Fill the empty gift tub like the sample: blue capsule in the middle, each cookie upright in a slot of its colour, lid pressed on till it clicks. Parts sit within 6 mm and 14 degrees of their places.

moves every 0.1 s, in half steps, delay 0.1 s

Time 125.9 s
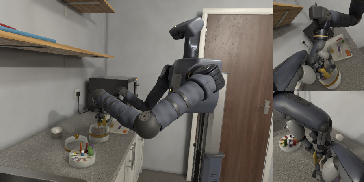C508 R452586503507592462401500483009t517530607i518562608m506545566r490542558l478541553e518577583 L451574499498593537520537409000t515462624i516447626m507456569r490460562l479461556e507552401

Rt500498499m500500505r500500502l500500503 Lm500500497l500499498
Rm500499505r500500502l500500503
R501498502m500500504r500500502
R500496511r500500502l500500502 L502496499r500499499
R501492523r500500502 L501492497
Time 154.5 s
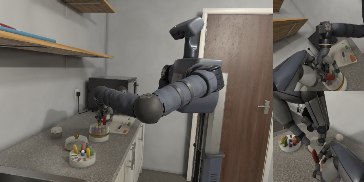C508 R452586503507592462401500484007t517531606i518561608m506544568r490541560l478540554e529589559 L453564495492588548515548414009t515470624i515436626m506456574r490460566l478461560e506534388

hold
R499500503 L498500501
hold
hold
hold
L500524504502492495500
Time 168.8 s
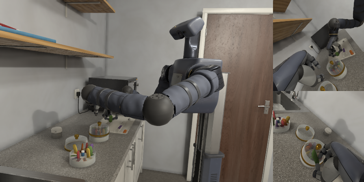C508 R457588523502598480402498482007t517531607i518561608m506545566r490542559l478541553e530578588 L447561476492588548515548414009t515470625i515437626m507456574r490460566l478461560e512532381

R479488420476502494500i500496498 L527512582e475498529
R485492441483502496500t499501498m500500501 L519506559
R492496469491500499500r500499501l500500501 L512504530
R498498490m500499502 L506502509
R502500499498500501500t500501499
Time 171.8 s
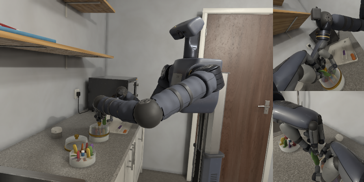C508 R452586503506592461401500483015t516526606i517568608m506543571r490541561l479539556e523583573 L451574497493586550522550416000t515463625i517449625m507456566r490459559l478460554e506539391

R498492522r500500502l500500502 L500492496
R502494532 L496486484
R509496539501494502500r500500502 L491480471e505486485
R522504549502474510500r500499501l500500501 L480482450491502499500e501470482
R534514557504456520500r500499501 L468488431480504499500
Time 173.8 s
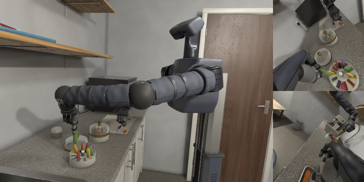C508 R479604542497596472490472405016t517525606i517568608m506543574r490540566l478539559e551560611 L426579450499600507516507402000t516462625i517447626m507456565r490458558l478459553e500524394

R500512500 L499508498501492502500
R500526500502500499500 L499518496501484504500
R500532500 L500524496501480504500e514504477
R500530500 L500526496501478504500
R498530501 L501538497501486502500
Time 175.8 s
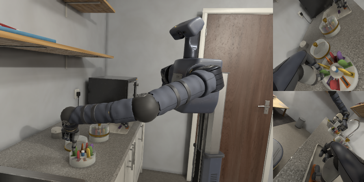C508 R482615568497596473489473404016t517525606i517568608m506543574r490540566l478539559e558558613 L426599449495600508531509405002t515467625i516443627m507457567r490458559l478459554e503534393

R512502579 L500466500t500497500i500501498m500500505r500502504l500500503e500476489
R512502577 L501452502t500501500i500499499m500500502e501470487
R509502559 L509436505510504503500t500504500i500496499m500500502r500500502l500500502e508474477
R505502539500498500500t501499500 L519424510519508503500r500500502
R506502530500486500500 L533412517527510504500t500503500r500500502
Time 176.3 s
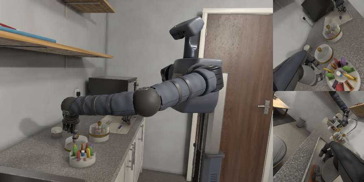C508 R485615586497596473490472404016t517525607i517568608m506543574r490540566l478539559e560554615 L427586450494599512529514405005t515468624i516438625m507456573r490460564l478460558e504529389

R505502533500470500500 L545406527535514505500r500500502l501501502
R503502535500464500500 L552412533535514507500
R504502537499462498500 L550422534533512506500l501501501e530508468
R504502537499462498500 L544442530527510504500e523508478
R504502537500462500500 L533458523520508503500e516508487
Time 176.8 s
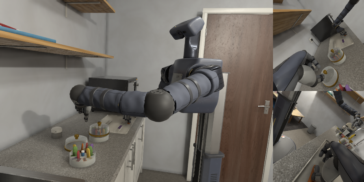C508 R487615595505596473516473405016t518525606i517568608m506543574r490540566l478539559e550551617 L439562459491591541517542411008t515470624i516436625m507456574r490460566l479461560e512529379

R503502535500466500500t499500501 L518478512512506502500
R502502532499470498500
R501502523499478498500t499500500e468490502
R502500514500486500500e481486506
R501496508e490486506
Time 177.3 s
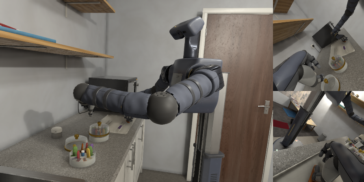C508 R487615602511596475540473413016t517525607i517568608m506543574r490540566l478539559e539549618 L442558461492587548514548414008t515470624i516436625m507456574r490460566l479461560e515530377

R501490504e499484507
R500480500e499482509
R502474499502502499500
R502478499504514505500
R503484501509528511500e552476518
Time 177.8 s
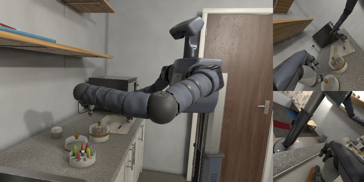C508 R487610603511596476540474412016t517525607i517568608m506543574r490540566l478539559e539544620 L442558461492588548514548414008t515470624i516436625m507456574r490460566l479461560e514530377

R502486506513540516500e575480515
R499486509516548517500e587492506
R498488512516552519500
R497490514518556523500
R498492516520558524500
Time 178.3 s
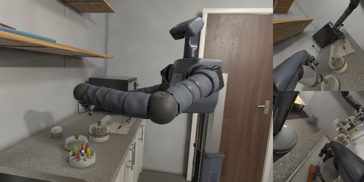C508 R486607606488599490503490401016t517525607i517568608m506543574r490540566l478539559e558541622 L442558461492588548514548414008t515470624i516436625m507456574r490460566l479461560e514530377

R496492517520558522500
R495494515518558523500e584540451
R493496516518558523500e577560434
R493498514520558522500e566556433
R491498515520558522500
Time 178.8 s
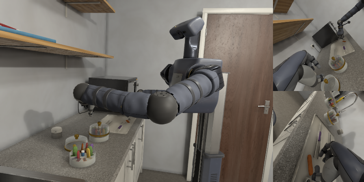C508 R484605611470593520451503413016t517525607i517568608m506543574r490540566l478539559e582551610 L442558461492588548514548414008t515470624i516436625m507456574r490460566l479461560e514530377

R491500515520558524500
R493502514520558524500
R492504512520556522500e515578403
R490506513517552521500e494590388
R491508510515544516500
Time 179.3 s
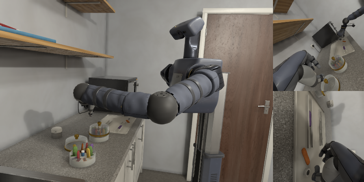C508 R482605617471580552413500451016t517525607i517568608m506543574r490540566l478539559e593566590 L443558461492588548514548414008t515470624i516436625m507456574r490460566l479461560e514530377

R493508505511532511500e480554419
R497506503507520506500e488526455
hold
hold
hold
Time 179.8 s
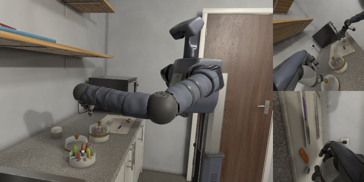C508 R481606618477574563405496470016t517525607i517568608m506543574r490540566l478539559e589578573 L442558461492588548514548414008t515470624i516436625m507456574r490460566l479461560e514530377

R499514498e506494509
R497526497501498502500e510488515
R499530498e508492510
R500530500
R500530500
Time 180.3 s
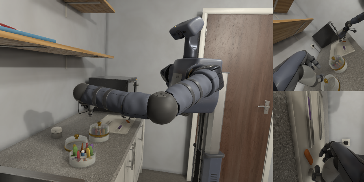C508 R481611618476574563405495469016t517525607i517568608m506543574r490540566l478539559e591577575 L442558461492588548514548414008t515470624i516436625m507456574r490460566l479461560e514530377

R499528498
R500522500
R500514500t501504500i501495500 L500500500
Rt501505500
Ri501495500
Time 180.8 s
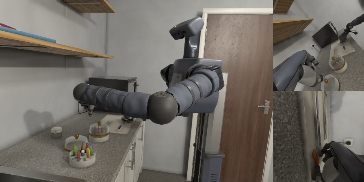C508 R481616618476574563405495469014t516526606i518566608m506543574r490540566l478539559e590578574 L442558461492588548514548414008t515470624i516436625m507456574r490460566l479461560e514530377

Ri500495500
Rt501502500i500495500
Rt501502500i500495500
Rt501503500i500495500
Rt501500500i500498499
Rt502502498i501497497m500500497r500500497l501501498
Rt501502498
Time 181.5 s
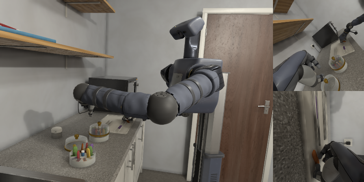C508 R481616618476574563405495469007t516530607i518560609m507543574r490540566l478539559e590578574 L443558461492587548514548414008t515470624i516436625m507456574r490460566l479461560e514530377

Rt501504499i501495498m500500497r500500497l501501497
R500498500m500500497r500500497
R500492500
R501480502t501502499m500500497r500500497l500500498
R500468496i501496498m500501498r500501498
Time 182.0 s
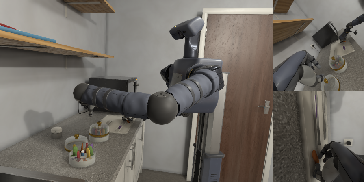C508 R481616618476574563405495469007t517531607i518561608m507543569r490540562l479540556e590577574 L442558461492588548514548414008t515470624i516436625m507456574r490460566l479461560e514530377

R494460474497500499500
R488458449492500497500
R478458418481502495500m500500501e476514499
R471460397471502492500e461518505
R470464387468502489500e444528495
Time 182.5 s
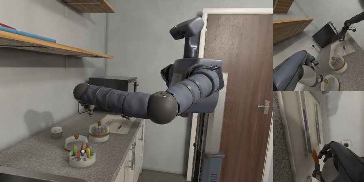C508 R478606607478579557405495470007t518531607i518561608m507544567r490541560l479540555e588579574 L443558461492588548514548414008t515470624i516436625m507456574r490460566l479461560e514530377

R469468385466504490500
R468472383466504490500
R467474382466502490500e423528486
R470476383466502490500e424520494
R469476385466504490500e422518484
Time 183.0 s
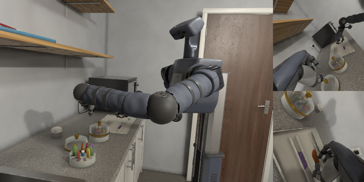C508 R470598575487594531403495474007t518531607i518561608m507544568r490541560l479540555e570587569 L442558461492588548514548414008t515470624i516436625m507456574r490460566l479461560e514530377

R469478385463504489500e420514485
R468478383463502489500t499502498i501495498e424510477 L501500504
R468480383466502490500t499503498m500500499l500501500e427506480 L507504523
R469480381466502490500l500501499e429500490 L514508546
R471482385466504490500m500500498r499501499e435500483 L524512575
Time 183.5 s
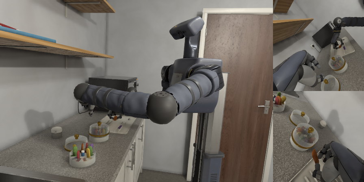C508 R462592542497600500402497479007t517531607i518561609m507544568r490541560l479540554e549590565 L443559463491588548514548414008t515470624i516436625m507456574r490460566l479461560e514530378

R470482387465504493500l500500499e439498477 L529512594
R471484391467502492500e445496481 L532514601501498497500
R473486401469502493500e450492483 L531514598
R479488420475502493500e462492492 L526512580
R485492441481502495500e473494498 L519508559
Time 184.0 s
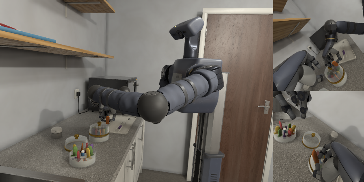C508 R454588511505595470402499482007t517531607i519561609m507544566r490542559l478541553e533589560 L450562487492588548515548414008t515470624i516436625m507456574r490460566l479461560e508531385

R492496469e487496501 L511504532
Rt499501499e498500501
Ri500495498m500500501
Rr500500501l501500501
Rt500502498m500500502 L499502498
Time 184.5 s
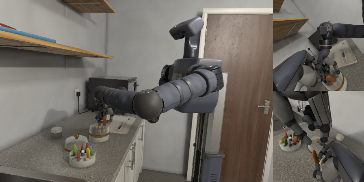C508 R452587502507592462401500483007t517531607i518561609m507544566r490542559l478541553e529588560 L453564495492587548515548414008t515470624i516436625m507456574r490460566l479461560e505531388

R500500500 L499514498499496498500
L500526500499494498500
L498534501501492497500
L499534503500490496500
L499532507
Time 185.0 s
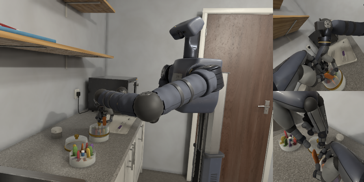C508 R452587502507592462401500483007t517531607i518561609m507544568r490542560l479541554e529588560 L453568495492588548519548415008t515470624i516436625m507456574r490460566l479461560e506533388

L498526512e497506508
L499520509
L498512505t500495500i500503500
Li500504500
Lt500495500i500504500
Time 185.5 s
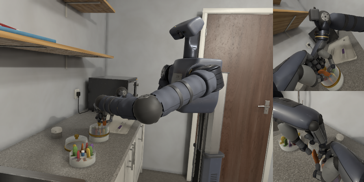C508 R452587503507592462401500483007t517531607i518561609m507544568r490542560l479541554e529588560 L452575497492588547522548415007t515469625i516437625m507456574r490460566l479461560e506535390

Lt500495500i500504500
Lt500495500i500504500
Lt500495500i501504500
Lt500495500i501505500
Rt501502500i500497499r500500501 Lt500497500i501505500
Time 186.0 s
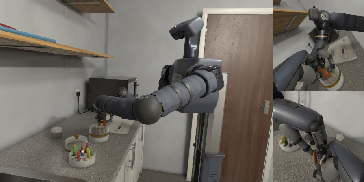C508 R452587502507592462401500483004t517532606i518558608m507544568r490542560l479541554e529588560 L452575497492588547522548415000t515461625i516443626m507456574r490460566l479461560e505535390

Lt500495498i500504498r500500499
Rt501504501i501496501m500499506r500499506l500498505 Lt501492497i501506497m500500497r500500497l500500498
Rt500504501 Ll501500497
Rt500504500i500496500 Lt500491498i501507498m500500497r500500497
Rt500495500i498511500 Li501508498m500500497r500500497l501500497
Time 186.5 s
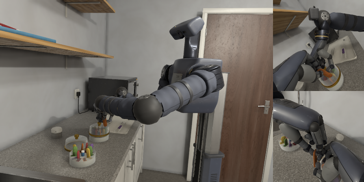C508 R452587502507592462401500483000t518536606i519553608m507543572r490541565l478539558e529588560 L452575497492588547522548415000t515459624i516444625m507456572r490460564l479461558e505535390

Rt500489500i497519499 Lm500500497r500500497
R499498503t500496500i498511499
R499494513t500493501i499508500 L502496499t501493497m500500497r500499498l500499498
R498490527t499494500i499504500 L501492497
R500484543503502501500t497487501i498512501 L501488491
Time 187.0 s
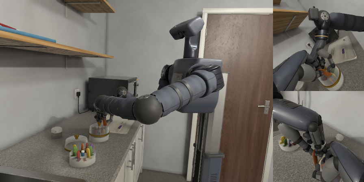C508 R452586504507592462401500483010t517530607i517567607m507543574r490541566l478539559e529588560 L452575497492588547522548415000t515459625i516444626m507456568r491460560l479461555e506535390

R501482562507506501500t497485509i498518513 L500484483499496498500t502492498m500500499r499499499l500499499
R505488587517512506500t499481516i499520518 L497484471496490495500
R510498604528518510500t501481515 L494486459491480489500
R514510615533522513500 L491490450485468480500
R513520618535522512500i500503501 L488492444484458476500e496376480
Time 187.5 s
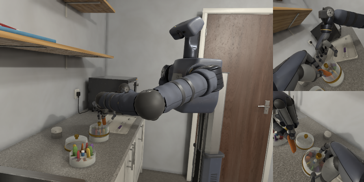C508 R452583523500596474400497491048t515505622i515592625m507543574r490541566l478539559e532586572 L451571491492590544531544416000t515459625i516445626m507456566r490459559l479459553e507528385

R513526611534522510500t500498501 L488496444486454476500e497364493
R513530602532520509500t500498500 L487500447488456477500e496368512
R510532584525518509500t499499500 L489502452492462480500e500404515
R506532564521514509500 L490502459493464483500e508462499
R506530553520512507500 L491504463494466485500
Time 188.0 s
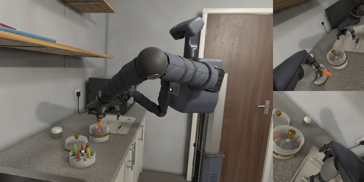C508 R455590553488599503401488509056t516498625i515595626m507543574r490541566l478539559e547583585 L448571476497595530568525431000t515459625i516445626m507456566r490459559l479459553e506497384

R507534545517512506500 L489506457495460487500
R506540536517512506500 L488508449492450486500
R503534525512508504500 L487508441490440487500
R503518512 L485508441490434491500
L486510443489432494500e498510501
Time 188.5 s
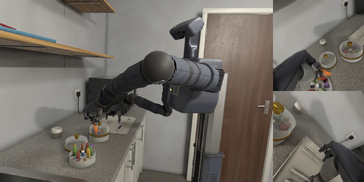C508 R457600565484597520403480516056t515498624i515595626m507543574r490541566l478539559e557582586 L446572463498597523593510465000t515459625i516445626m507456566r490459559l479459553e510502378

L486514443485430495500
L485514446483432494500
L487516451481436495500
L491518461481444497500
L493518473484456498500e470498538
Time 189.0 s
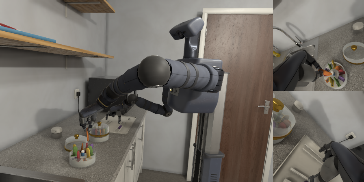C508 R457600565484597520403480516056t515498625i515595626m507543574r490541566l478539559e557582586 L441576447493600507597506525000t515459625i516445626m507456566r490459559l479459553e507505382

L496514484488472496500e479498528
Le489498515
L502502499
L502500499500500500500
hold
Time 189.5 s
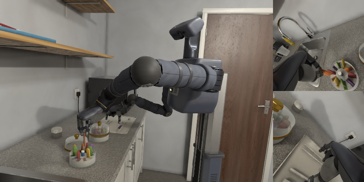C508 R457600565484597520403480516056t515498625i515595626m507543574r490541566l478539559e557582586 L440578442494600497589507546000t515459625i516445626m507456566r490459559l479459553e502505388

L500500500
R500512500 L500506500497498499500
R500532500501500502500 L500516500493492499500
R500542500 L501526502488486496500
R500538500 L499530503485484495500
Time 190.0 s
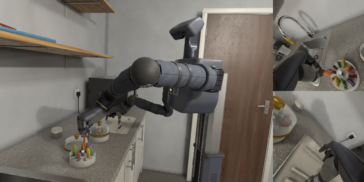C508 R457603565483596520403480516056t515498625i515595626m507543574r490541566l478539559e559583585 L441580442494600494587508548000t515459625i516445626m507456566r490459559l479459553e501506390

R501530502 L499538503490488496500
R501520502 L499548503495494498500
R501512504 L502548499e492524516
R501504508 L502536499
R504500520 L500528500
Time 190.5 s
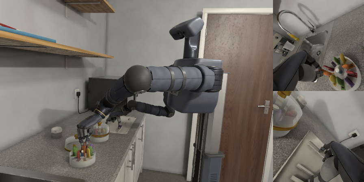C508 R457611566483596520403480516056t515498624i515595626m507543574r490541566l478539559e562583584 L440591442498599486583509555000t515459625i516445626m507456566r490459559l479459553e497512397

R505500535 L500530500
R507500549 L501528502
R509500559 L501524502
R511500565 L500516500t501496499i501503499
R512500566 Lt499500500i500501500
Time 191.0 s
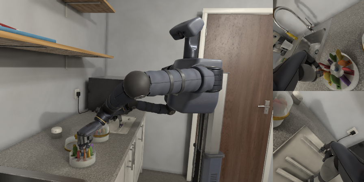C508 R458610576483596520403480516056t515498624i515595626m507543574r490541566l478539559e565579590 L440599442498599486583509555000t515459625i516445626m507456566r490459559l479459553e496517398

R512500566e523464536 L500502500t500501500i500498500
R512500566e521462535 Lt500503500i499497500
R512500566e520464533 Lt500503500i499497500
R512500566e518466529
R510500563e517468526 L500494500t500503500i500500499m500500502r500500502l500500502
